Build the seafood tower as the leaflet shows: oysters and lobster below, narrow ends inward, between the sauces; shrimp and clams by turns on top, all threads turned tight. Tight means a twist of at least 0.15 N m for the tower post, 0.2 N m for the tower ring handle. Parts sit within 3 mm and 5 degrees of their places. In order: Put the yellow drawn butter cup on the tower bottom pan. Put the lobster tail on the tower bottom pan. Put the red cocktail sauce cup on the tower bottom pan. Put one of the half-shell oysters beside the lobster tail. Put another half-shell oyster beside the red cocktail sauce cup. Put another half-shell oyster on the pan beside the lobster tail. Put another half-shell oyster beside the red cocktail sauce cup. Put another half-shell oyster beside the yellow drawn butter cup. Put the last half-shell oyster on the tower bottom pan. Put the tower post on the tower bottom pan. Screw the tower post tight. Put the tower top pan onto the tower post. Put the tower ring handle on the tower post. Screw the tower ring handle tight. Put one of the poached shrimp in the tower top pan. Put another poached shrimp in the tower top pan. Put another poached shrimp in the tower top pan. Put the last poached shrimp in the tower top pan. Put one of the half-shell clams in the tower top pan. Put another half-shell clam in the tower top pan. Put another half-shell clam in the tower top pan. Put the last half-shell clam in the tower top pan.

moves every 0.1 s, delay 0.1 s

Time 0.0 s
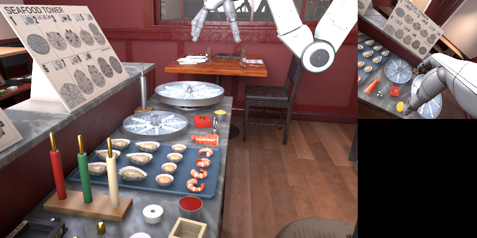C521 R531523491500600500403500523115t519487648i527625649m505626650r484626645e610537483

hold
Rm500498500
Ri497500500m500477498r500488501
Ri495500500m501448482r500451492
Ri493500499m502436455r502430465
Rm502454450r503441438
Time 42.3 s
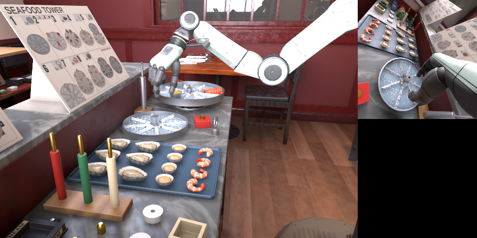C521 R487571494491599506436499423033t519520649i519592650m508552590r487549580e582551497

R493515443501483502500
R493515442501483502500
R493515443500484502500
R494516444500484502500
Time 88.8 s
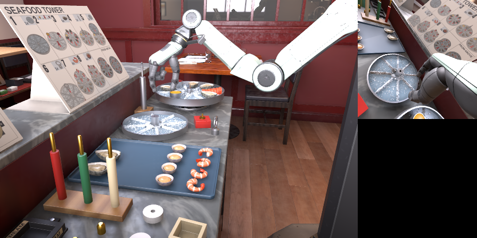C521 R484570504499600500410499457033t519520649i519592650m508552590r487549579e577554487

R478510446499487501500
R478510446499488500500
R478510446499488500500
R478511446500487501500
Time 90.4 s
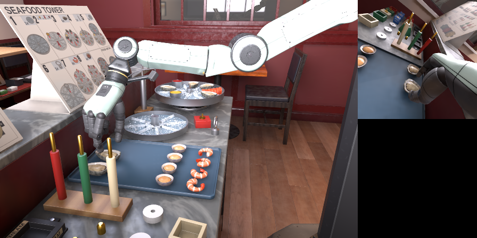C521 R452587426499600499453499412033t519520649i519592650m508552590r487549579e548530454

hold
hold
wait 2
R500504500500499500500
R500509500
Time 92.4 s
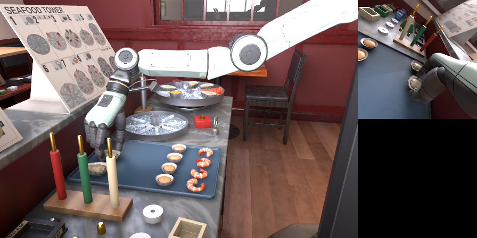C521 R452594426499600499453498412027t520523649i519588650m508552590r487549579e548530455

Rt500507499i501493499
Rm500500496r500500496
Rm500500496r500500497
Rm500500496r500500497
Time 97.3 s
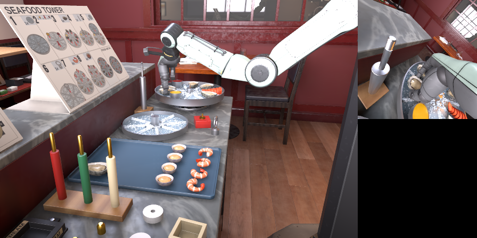C521 R485581546500600501485499599027t520524648i520587650m508553578r487550569e569549482

R500500500t500499500i500501500m500499500
Rm500499500
Rt500499500
Rt500499500i500501500
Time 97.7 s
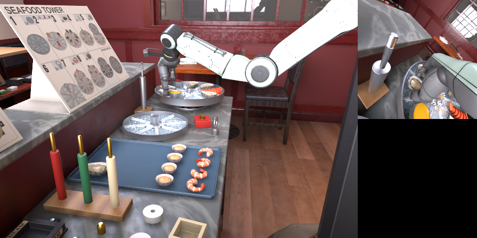C521 R484582546500600502485498599029t520523649i520589650m508552578r487550569e569549482

Rt500497500i500503500
hold
Rm500500503r500499503
Ri500501500m500500507r500499506
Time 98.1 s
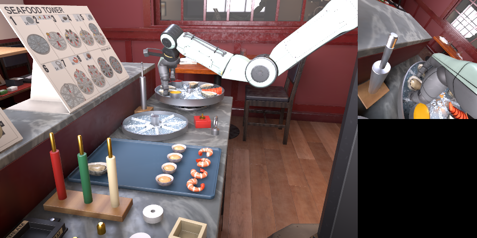C521 R484582546500600502485498599032t519520649i519591650m508552578r487550569e569549482

Rm500500507r500499507
Rm499500507r500499506
Rr500499504
Rm500500503
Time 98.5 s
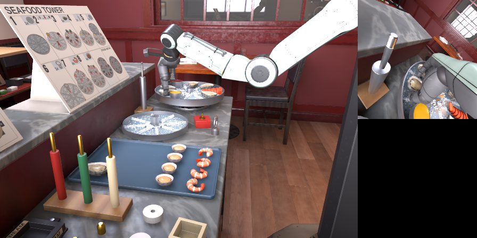C521 R484582546500600502485498599033t519520649i519592650m508552587r487549577e569549482

Rr500500502
R500498500
R500492500
R500484499500498500500
R501477495500492500500
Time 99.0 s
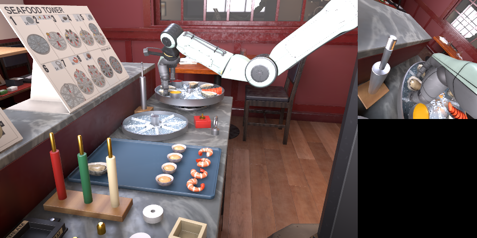C521 R484580546500600502485498599033t519520649i520592650m508552589r487548580e569549482

R502473488500485499500
R502474476501480498500
R502477465501477498500
R501485456501474498500
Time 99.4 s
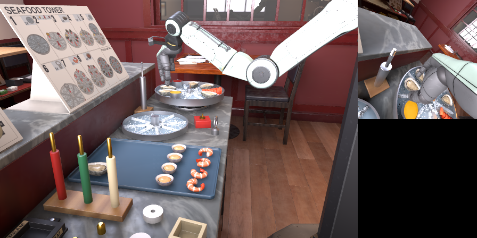C521 R485569540501600503466498594033t519520649i520592650m508552589r487548580e570550481

R501491451501473497500
R500496448501472497500
R498499448501472497500
R497502448501472497500
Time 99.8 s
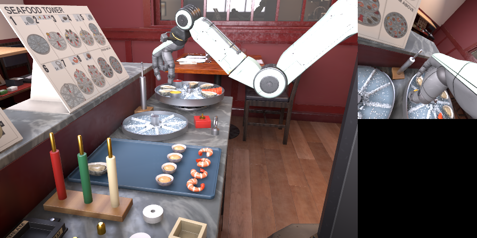C521 R485564520502600506431497572033t519520649i520592650m508552589r487548580e575557474

R496504448502473498500
R495506449502473499500
R493507449502472499500
R492508449502472499500
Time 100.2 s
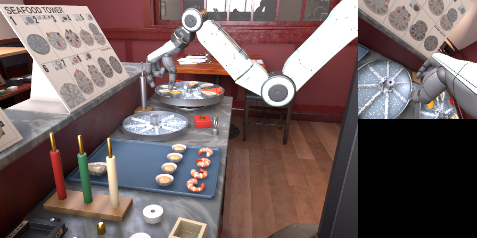C521 R483565497502599511407497538033t519520649i520592650m508552589r487548580e578561467

R491509450502472499500
R490510450502472499500
R489510450502472500500
R487511451502473501500
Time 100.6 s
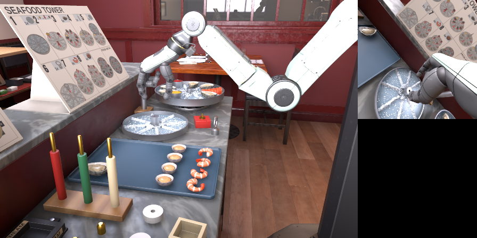C521 R479569476498599516400498496033t519520649i520592650m508552589r487548580e579562462

R486512452502473501500
R485512453502472501500
R484512453502472501500
R482513454501472502500
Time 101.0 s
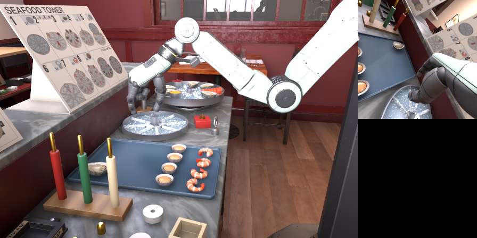C521 R473573455489598518411499455033t519520649i520592650m508552589r487548580e577561457

R481513454501472502500
R480513455501473502500
R479513457501473503500
R479513459500474503500
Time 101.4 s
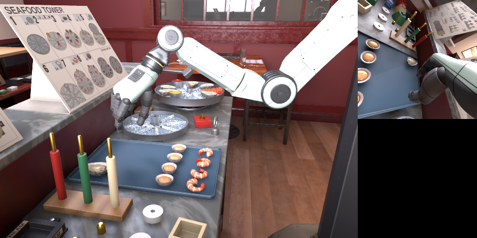C521 R464579434480597515437499422033t519520649i520592650m508552589r487548580e570556453

R480513462500475502500
R481511467500478502500
R483510472500481502500
R485509476500483502500
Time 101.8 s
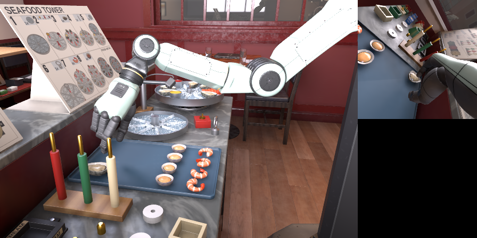C521 R455584417472596508470499405033t519520649i520592650m508552589r487548580e559545448

R488506481499487502500
R492504488499492501500
R496502494499496501500
hold
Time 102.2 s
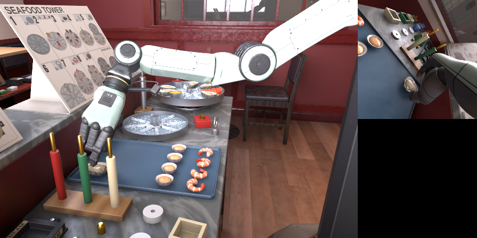C521 R450587409469595502490499401033t519520649i520592650m508552589r487548580e551534446

R500500500500500500500
hold
hold
R501505500
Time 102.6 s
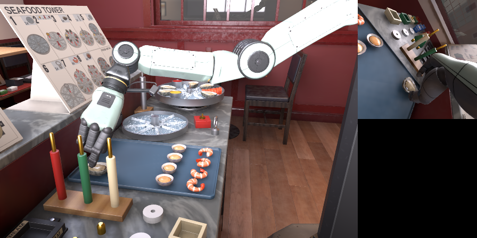C521 R449587408469595501491498400033t519520649i520592650m508552589r487548580e550533446

R501510501
R501514501
R500515500
R500512500
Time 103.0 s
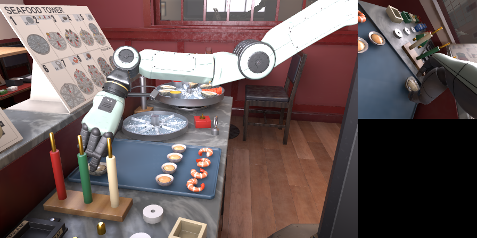C521 R450591408469595501491498400033t519520649i520592650m508552589r487548580e551534446

R500507500
hold
hold
Rt500502500i500498500
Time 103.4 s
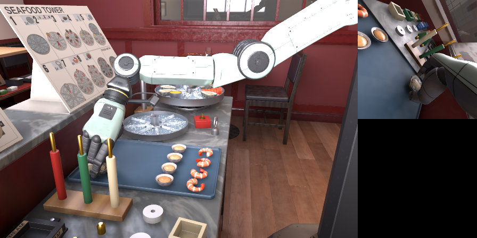C521 R450595408469595501491498400033t519520649i520592650m508552589r487548580e550533446

Rt500505500i500495500
hold
Rt500504500i500495500
Rt500499500i500499500
